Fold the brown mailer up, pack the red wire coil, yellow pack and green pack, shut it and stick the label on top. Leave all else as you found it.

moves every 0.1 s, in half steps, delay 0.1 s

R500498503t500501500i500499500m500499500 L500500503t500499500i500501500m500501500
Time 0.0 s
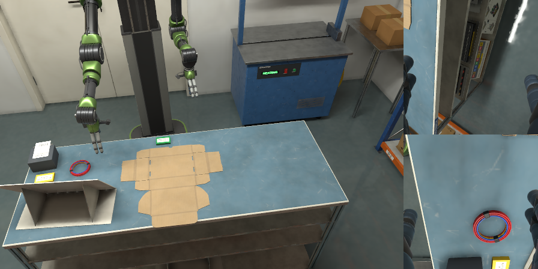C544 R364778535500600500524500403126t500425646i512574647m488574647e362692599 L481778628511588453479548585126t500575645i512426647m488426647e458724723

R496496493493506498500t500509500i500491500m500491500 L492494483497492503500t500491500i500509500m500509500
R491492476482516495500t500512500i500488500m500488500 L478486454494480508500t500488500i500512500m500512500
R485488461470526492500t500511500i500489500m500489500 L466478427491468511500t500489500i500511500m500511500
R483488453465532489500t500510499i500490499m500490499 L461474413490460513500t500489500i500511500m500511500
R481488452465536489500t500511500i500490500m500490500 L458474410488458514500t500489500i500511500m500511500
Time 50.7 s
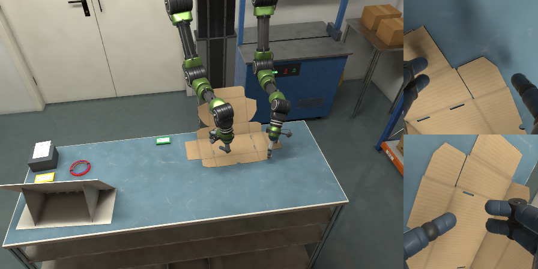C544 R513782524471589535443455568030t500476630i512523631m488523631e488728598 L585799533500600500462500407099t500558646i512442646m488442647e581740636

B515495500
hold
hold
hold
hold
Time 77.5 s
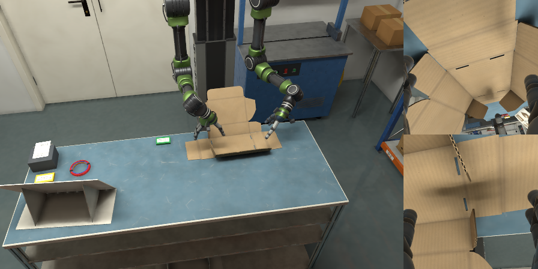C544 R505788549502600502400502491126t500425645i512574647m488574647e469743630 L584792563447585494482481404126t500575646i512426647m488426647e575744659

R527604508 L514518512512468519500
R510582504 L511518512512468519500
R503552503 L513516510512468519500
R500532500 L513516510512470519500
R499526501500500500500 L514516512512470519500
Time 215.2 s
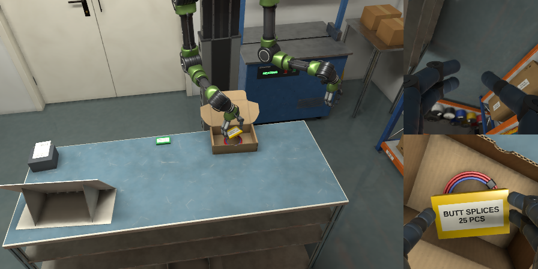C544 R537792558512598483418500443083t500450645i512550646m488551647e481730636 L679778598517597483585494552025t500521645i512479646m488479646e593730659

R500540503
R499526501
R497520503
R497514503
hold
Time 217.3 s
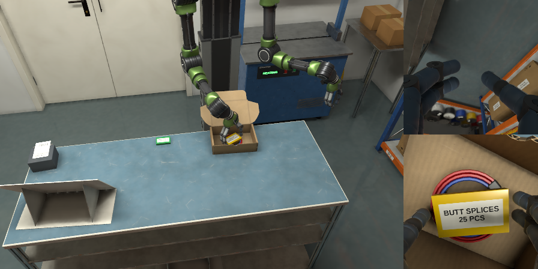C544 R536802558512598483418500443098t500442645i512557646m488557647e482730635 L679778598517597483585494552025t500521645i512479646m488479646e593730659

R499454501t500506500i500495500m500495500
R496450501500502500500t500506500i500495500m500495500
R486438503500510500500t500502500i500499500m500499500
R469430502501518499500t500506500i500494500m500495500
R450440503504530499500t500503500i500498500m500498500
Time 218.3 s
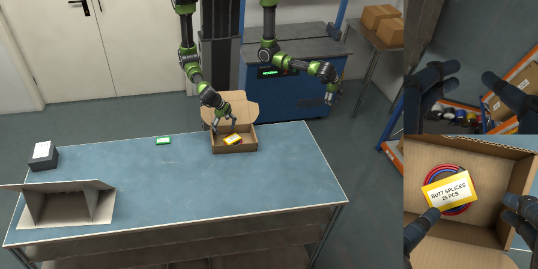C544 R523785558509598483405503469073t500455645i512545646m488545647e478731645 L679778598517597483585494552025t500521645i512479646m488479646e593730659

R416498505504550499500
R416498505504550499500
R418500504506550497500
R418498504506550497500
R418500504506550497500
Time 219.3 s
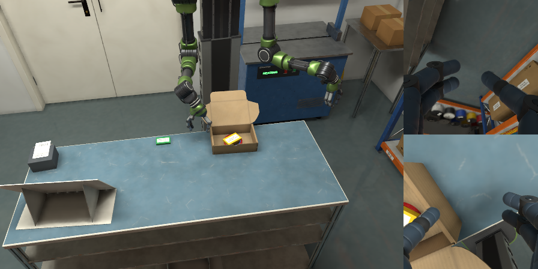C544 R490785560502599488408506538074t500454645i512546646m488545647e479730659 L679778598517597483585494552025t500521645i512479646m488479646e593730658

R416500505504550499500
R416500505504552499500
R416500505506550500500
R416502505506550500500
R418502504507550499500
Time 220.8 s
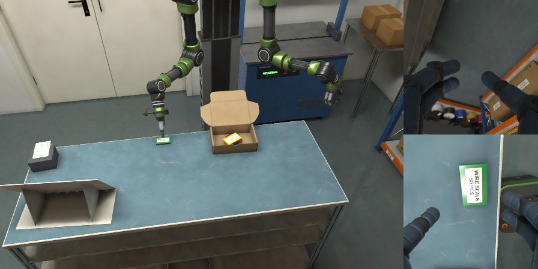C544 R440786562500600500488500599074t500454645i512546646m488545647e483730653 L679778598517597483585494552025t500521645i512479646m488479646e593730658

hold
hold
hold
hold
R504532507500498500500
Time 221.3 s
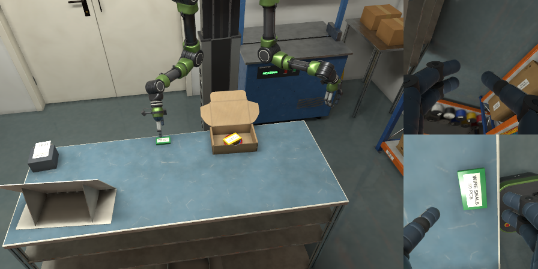C544 R439786562500600500491500600074t500454645i512546646m488545647e483730652 L679778598517597483585494552025t500521645i512479646m488479646e593730659

R507562513
R508590514500498500500
R504594510499498501500
R501578507
R500556503
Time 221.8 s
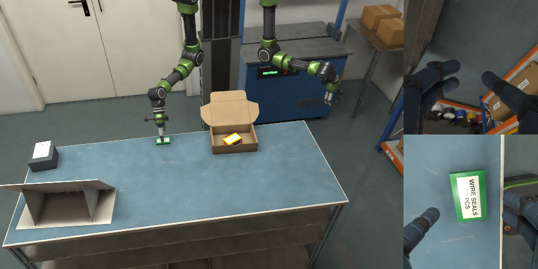C544 R440800563500600501489500599074t500454645i512546646m488545647e483730653 L679778598517597483585494552025t500521645i512479646m488479646e593730658

R500538503
R500530503
R500520503
hold
hold
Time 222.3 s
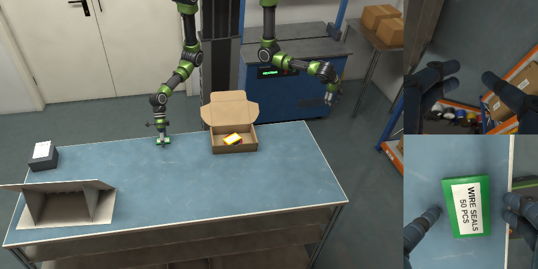C544 R440807564500600500489500599074t500454645i512546646m488545647e483730652 L679778598517597483585494552025t500521645i512479646m488479646e593730658

hold
Rt500505500i500496500m500496500
Rt500513500i500488500m500488500
Ri500488500
Rt500512500i500488500m500488500
Rt500511500i500488500m500488500
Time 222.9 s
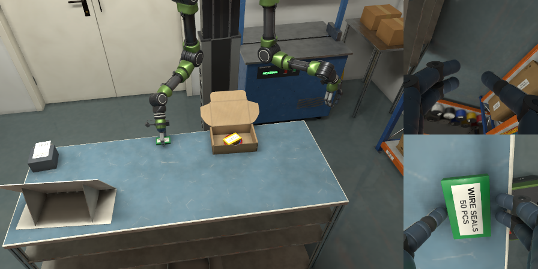C544 R440807564500600500489500599054t500465645i512536647m488536647e482730652 L679778598517597483585494552025t500521645i512479646m488479646e593730658

Rt500503500i500498500m500498500
Rt500507499i500495499m500494499
Rt500514496i500490497m500490497
Rt500517495i500487497m500487497
hold
Rt500517495i500486497m500486497
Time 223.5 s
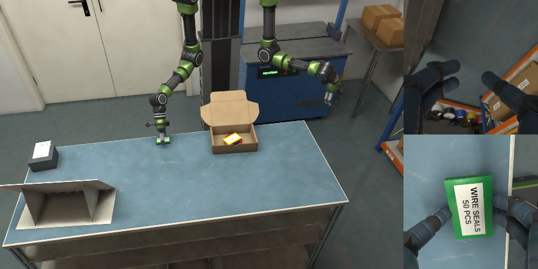C544 R440807564500600500489500599044t500470645i512531646m488531647e482730652 L679778598517597483585494552025t500521645i512479646m488479646e593730658

Rm500485497
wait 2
R499480501
R499462501
R499446501
R501440501500498500500
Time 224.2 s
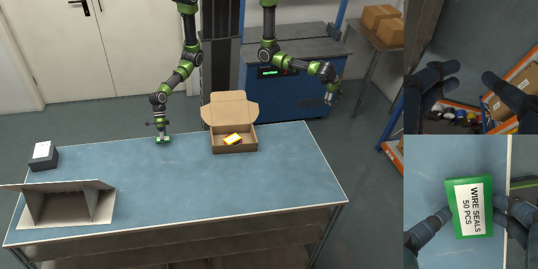C544 R440804564500600500489500599044t500470645i512531646m488531647e483730652 L679778598517597483585494552025t500521645i512479646m488479646e593730658

R514426500500492500500
R530418499500484500500
R554428498501472499500
R574448499501460499500
R586468498501454499500
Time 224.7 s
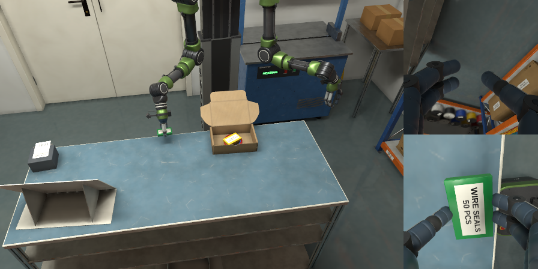C544 R445790563499600500479500598044t500470645i512531646m488531647e484730655 L679778598517597483585494552025t500521645i512479646m488479646e593730658

R593480496499450499500
R596488496499450499500
R595492498500448497500
R595494498501448499500
R595494498501448499500
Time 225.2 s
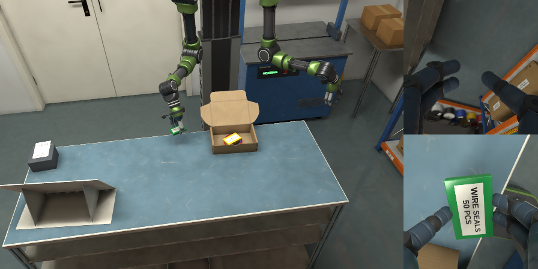C544 R464786562499600500447500585044t500470645i512531646m488531647e483730659 L679778598517597483585494552025t500521645i512479646m488479646e593730658

R593494496499450499500
R593494496500450497500
R595496498500450497500
R595496498500450497500
R595496498500450497500
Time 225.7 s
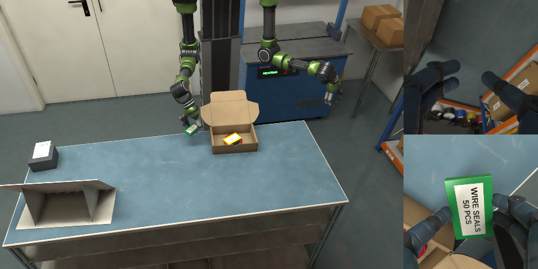C544 R484785561499600500421499561044t500470645i512531646m488531647e480730658 L679778598517597483585494552025t500521645i512479646m488479646e593730658

R595496495499448499500
R593496496500448500500
R593498496501448499500
R593496496500450497500
R595498498500450497500
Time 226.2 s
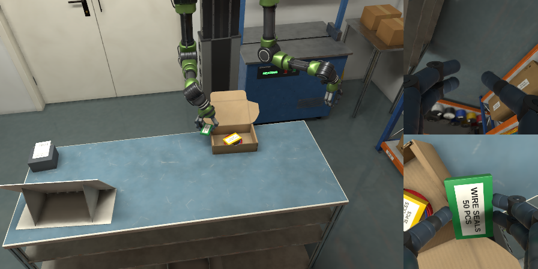C544 R503785560499600500404499528044t500470645i512531646m488531647e477730652 L679778598517597483585494552025t500521645i512479646m488479646e593730658

R595496498500450497500
R595496498501450499500
R595496498501450499500
R595498498500448500500
R595498495499448499500
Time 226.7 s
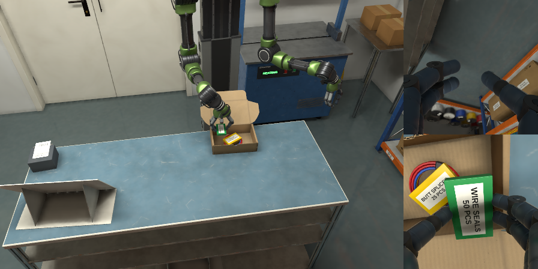C544 R523785559499600500400499493044t500470645i512531646m488531647e479731641 L679778598517597483585494552025t500521645i512479646m488479646e593730659

R589496495500452497500
R564496497500466497500
hold
R511498503
hold
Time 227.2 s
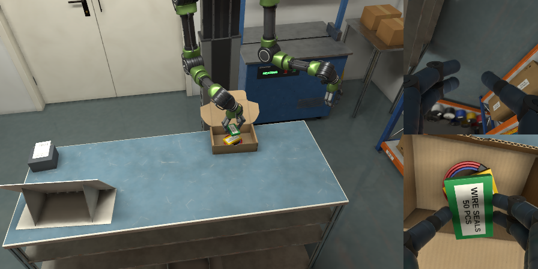C544 R537784558500600500405500468044t500470645i512531646m488531647e484730631 L679778598517597483585494552025t500521645i512479646m488479646e593730659

hold
hold
R497520500
R494542500500498500500
R494562500
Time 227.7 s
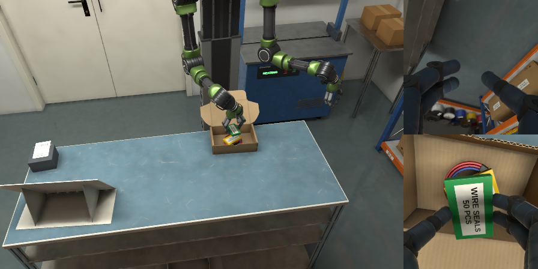C544 R537786558500600500405500468044t500470645i512531646m488531647e484730631 L679778598517597483585494552025t500521645i512479646m488479646e593730659

R496564501
R497554503
R499538501
R499526501
R499520501
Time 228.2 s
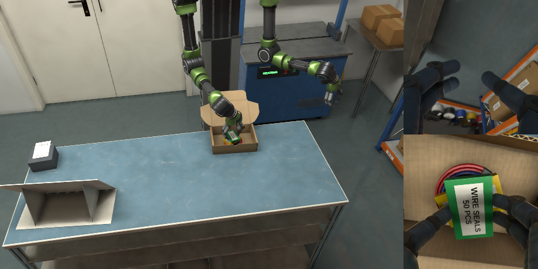C544 R536797558500600500406500467044t500470645i512531646m488531647e484729630 L679778598517597483585494552025t500521645i512479646m488479646e593730659

hold
R499506501
hold
R499500501
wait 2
Rt500508499i500493499m500492499
Rt500499500i500499500m500499500
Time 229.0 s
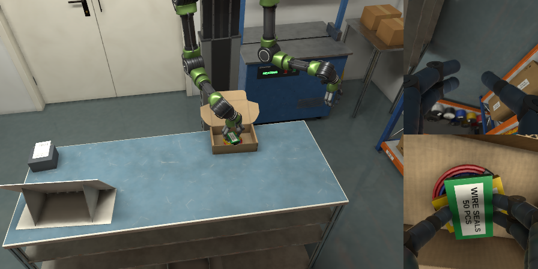C544 R536799558500600500406500467044t500470645i512531646m488531647e484729630 L679778598517597483585494552025t500521645i512479646m488479646e593730659

Rt500498500i500501500m500501500
Rt500498500i500503500m500503500
Rt500498500i500504500m500504500
Rt500494500i500506500m500506500
Rt500494500m500504500
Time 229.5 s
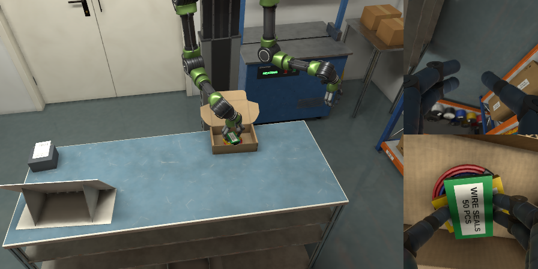C544 R536799558500600500406500467050t500467645i512534647m488534647e484729630 L679778598517597483585494552025t500521645i512479646m488479646e593730659

Ri500503500
Ri500501500
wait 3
R499494501 L499494501
R499484501e501484499 L499482501e501484499
R499472501e501472499 L499470501e501472499
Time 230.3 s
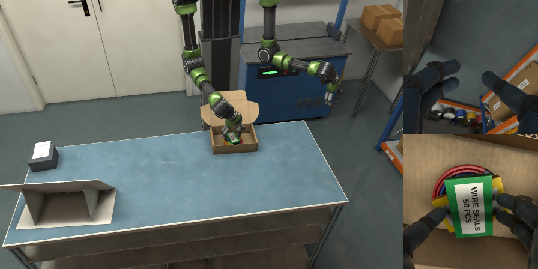C544 R536799558500600500406500467059t500461645i512538647m488538647e484729630 L679778598517597483585494552025t500521645i512479646m488479646e593730659

R499466501e500464497 L499464501e500464500
R499474501e500472497 Le500474500
R499486501
hold
L499496501
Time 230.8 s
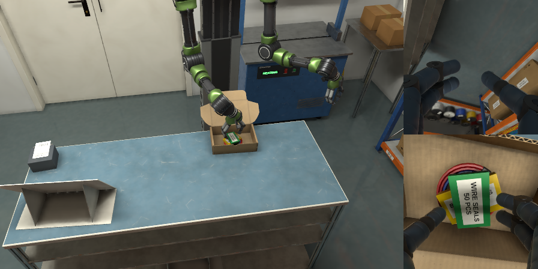C544 R536794558500600500406500467059t500461645i512538647m488538647e484724630 L679773598517597483585494552025t500521645i512479646m488479646e593725659

hold
hold
hold
R497494503t500501500i500499500m500499500 L482494498491486505500t500508500i500492500m500493500
R499490501t500506500i500496500m500496500 L466490496484474510500t500515500i500486500m500486500
R499486501t500502501i500497500m500497500 L451488495477462514500
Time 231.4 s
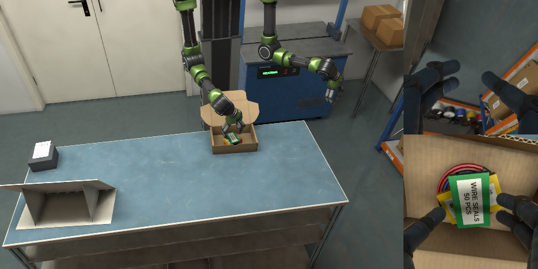C544 R536794558500600500406500467059t500461645i512538647m488538647e484724630 L679773598517597483585495553027t500523645i512478646m488478646e593725659

R499486501t500506500i500495500m500495500 L448486495476458515500
R497486503t500499500i500499500m500499500 L445486495474458516500i500496500
R497484503t500499500 L446484493474458516500
R497484503m500501500 L446484493476458518500
R497482503500502500500 L446486493476458518500
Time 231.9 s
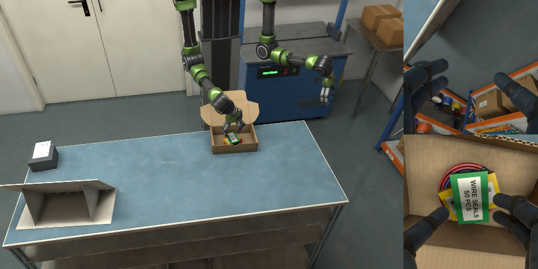C544 R536791558500600500406500467052t500465645i512534647m488534647e484724630 L669770596514595471567513573053t500536645i512465647m488466646e590726661

R493480504499504499500 L445486495476458518500
R490476507 L445486495474458516500
R486474508497506497500 L445486495474458516500
R486474508499506496500 L444486496476458518500
R486474508499508496500 L446486496476458518500
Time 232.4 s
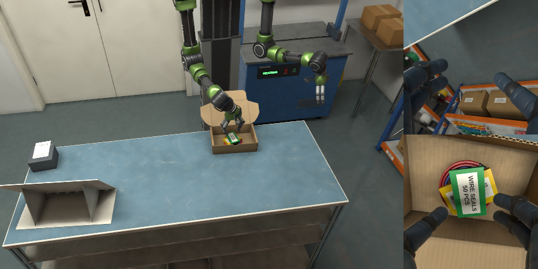C544 R535787559501600499405501469053t500464645i512534647m488534647e483725632 L658768594514590458540534585054t500536645i512465647m488465646e586726666

R486474508499506496500 L444488496476458518500
R486474511497508497500 L445488495476458518500
R484474510496508496500 L444488496476458518500
R483478511496508496500 L445488497476458518500
R481480512497508494500 L443490499476458518500
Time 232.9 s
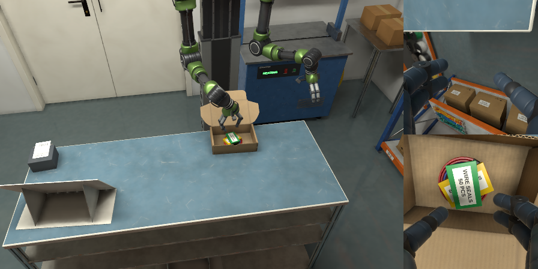C544 R532782560504600498403503474053t500464645i512534647m488534647e481725637 L647765593518584448508551585054t500536645i512465647m488465646e581725671

R480482514497510494500 L442490497477458519500
R480482514497510494500 L441492496480456519500
R480482511496510496500 L442492495483456522500
R480482511496510496500 L442494495483456522500
R481484512496510496500 L444494496485456525500
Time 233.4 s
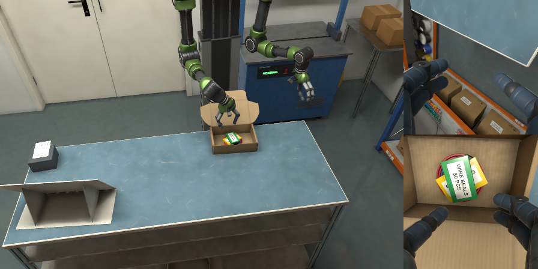C544 R529778562507600495402506480053t500464645i512534647m488534647e478726643 L636763592524578442476563574054t500536645i512465647m488465646e576724679

R480482514496510493500 L445494495488456525500
R480484514496510493500 L445494495491458525500
R479482512497510494500 L446496493492458527500
R481484512496510496500 L448496495495458530500
R481484512496510496500 L448496495497458531500
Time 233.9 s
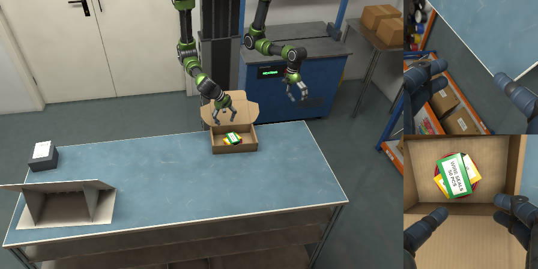C544 R525775564511599492401510487053t500464645i512534647m488534647e476726649 L624762590529578444445561557054t500536645i512465647m488465646e575723684

R480484514496510496500 L451498495498460532500
R481482512497510494500 L451498495501460533500
R480484514497508494500 L452498496502460534500
R481484512497508494500 L453498495502460534500
R480484514497510494500 L455498496502460534500
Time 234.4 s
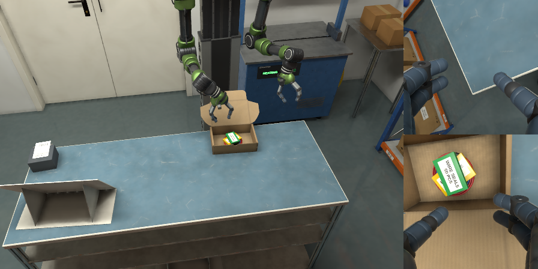C544 R521772566514598488401513494053t500464645i512534647m488534647e475725655 L614762589527584452419546536054t500536645i512465647m488465646e576723685

R480484514496510496500 L455498496502462534500
R479484512494510494500 L453498498502462534500
R481484512494510494500 L453498498503462535500
R481484512496510493500 L453498498503462535500
R481484512497510494500 L453498498503462535500
